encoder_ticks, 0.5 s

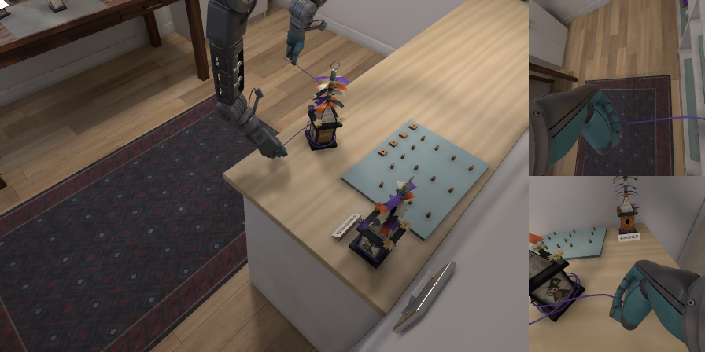R joints 9 53 -110 61 -98 -50 -133, 134 -385 834, 7 61 -79, 95 -28 -13, 0, tips 18 39 106, 20 49 107, 7 45 63, -11 43 56. L joints -23 7 -83 71 -12 -65 -145, -129 -56 857, 19 -46 -87, 58 -66 48, 0, tips 17 -39 106, 20 -48 107, 7 -45 63, -10 -43 56. Torso joints 686. Base. Camera 608 -936 1612, -44 44 -79, 70 72 1
2147,2654,800,2740,936,1477,530,0,18,39,106,20,49,107,7,45,63,-11,43,56,1788,2125,1100,2859,1912,1304,403,0,17,-39,106,20,-48,107,7,-45,63,-10,-43,56,686,0,0,2048

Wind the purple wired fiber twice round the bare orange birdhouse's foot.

2106,2625,825,2703,969,1415,556,0,19,47,102,22,41,101,7,45,63,-11,43,56,1805,2084,1177,2773,2085,1297,373,0,18,-48,102,21,-41,102,7,-45,63,-10,-43,56,686,0,0,2048
